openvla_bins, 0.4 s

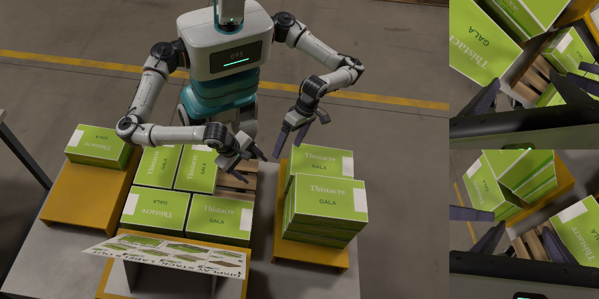R 101 67 1194, 49 42 76, -65 76 0, 86. L 222 -4 1248, -22 73 65, -71 33 -62, 115. Base. Camera 2068, 1 -57 -82

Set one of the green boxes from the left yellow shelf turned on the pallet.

163 114 138 132 159 167 163 181 136 123 129 158 169 238 128 128 128
